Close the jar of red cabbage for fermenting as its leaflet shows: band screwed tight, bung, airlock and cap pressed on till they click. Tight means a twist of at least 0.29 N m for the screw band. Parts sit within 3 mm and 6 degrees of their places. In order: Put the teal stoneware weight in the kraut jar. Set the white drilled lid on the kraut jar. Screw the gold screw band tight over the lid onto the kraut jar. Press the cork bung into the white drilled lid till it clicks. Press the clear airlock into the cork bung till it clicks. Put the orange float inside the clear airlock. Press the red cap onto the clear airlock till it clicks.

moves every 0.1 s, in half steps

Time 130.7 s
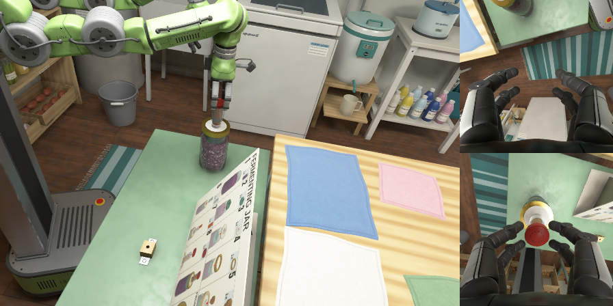C541 R508632462498600499508500400039t519473646i518528646m482530646r482472646e434581447 L493616519524597494411524539060t518538647i518463646m482463646r482537646e408587527

Rt500498500i500501500m500500501r500499500
Ri500499500m500498500
Rm500498500
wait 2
R496488501500498498500t500496500i500505500m500504500r500496500
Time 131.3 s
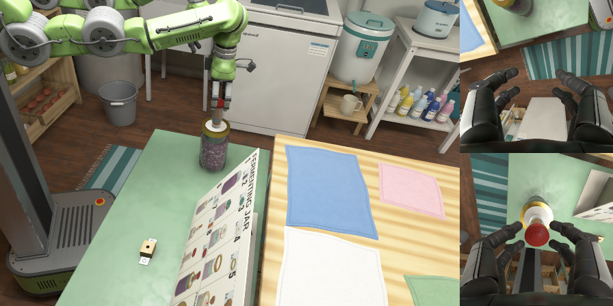C541 R508632462498600499508500400043t519471646i518529646m482530646r482470646e434581447 L493616519524597494411524539060t518538647i518463646m482463646r482537646e408587527

R494478501501498494500t500491500i500509500m500508500r500491500
R492474501506498485500
R490474502506496475500r500495500
R488472504507494468500
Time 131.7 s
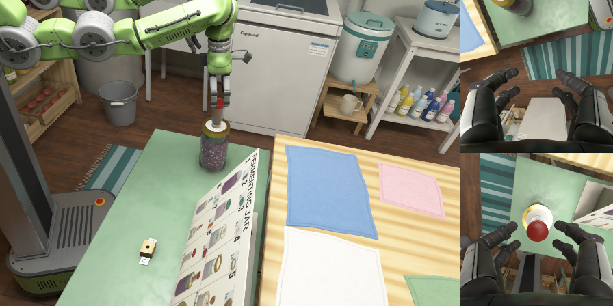C541 R507627462512599503511502401059t519462646i518538646m482537646r482462646e428584446 L493617519524597494411524539060t518538647i518463646m482463646r482537646e408587527

R487472508509494468500
R484474517509494468500
R478478526509492470500
R467488546509490478500
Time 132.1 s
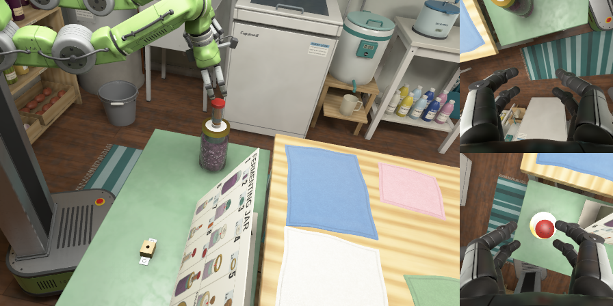C541 R505622466532594510516505401060t519462646i518538646m482537646r482462646e416593444 L493616519524597494411524539060t518538647i518463646m482463646r482537646e408587527

R458500564508486487500
R449512575505482493500
R446520580502482498500
R448522579498482502500
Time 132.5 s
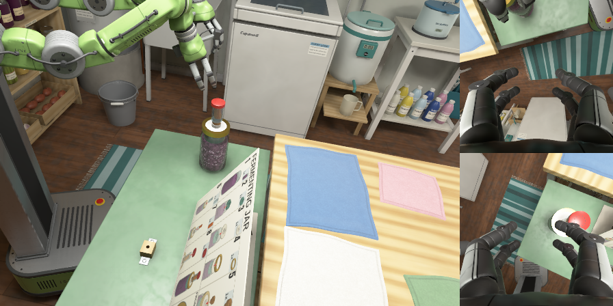C541 R494625483536592517529507405060t519462646i518538646m482537646r482462646e407599446 L493616519524597494411524539060t518538647i518463646m482463646r482537646e408587527

R453520573495484505500
R462514555496488501500
R472510537499492496500
R483504519
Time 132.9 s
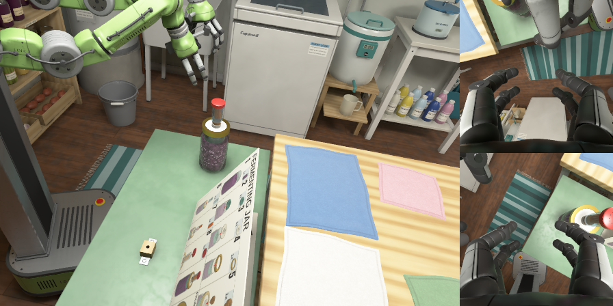C541 R487628493535592518536504407060t519462646i518538646m482537646r482462646e403600449 L493617519524597494411524539060t518538647i518463646m482463646r482537646e408587527

R493500505502498498500
hold
hold
hold
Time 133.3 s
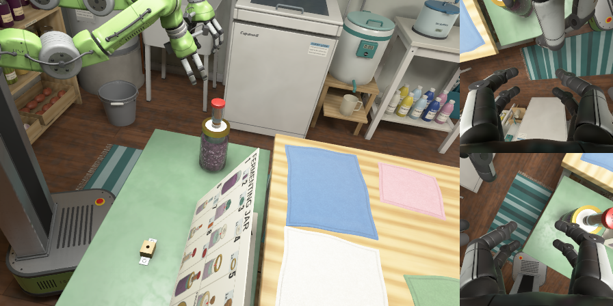C541 R487628493535592519537505407060t519462646i518538646m482537646r482462646e402601449 L493616519524597494411524539060t518538647i518463646m482463646r482537646e408587527

hold
hold
hold
hold
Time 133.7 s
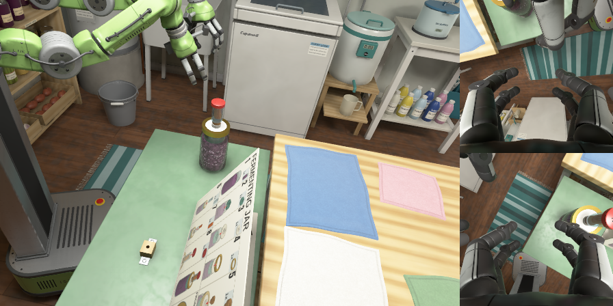C541 R487628494535592519537505407060t519462646i518538646m482537646r482462646e402601448 L493616519524597494411524539060t518538647i518463646m482463646r482537646e408587527

hold
hold
hold
hold
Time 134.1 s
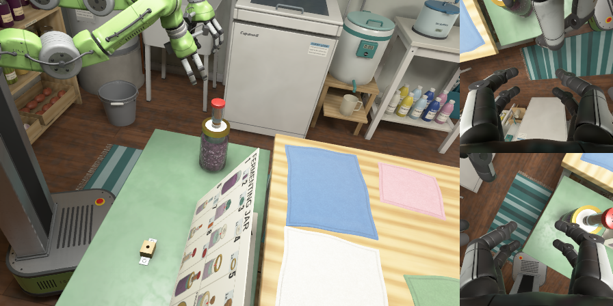C541 R487628493535592519537505407060t519462646i518538646m482537646r482462646e402601448 L493616519524597494411524539060t518538647i518463646m482463646r482537646e408587527

done
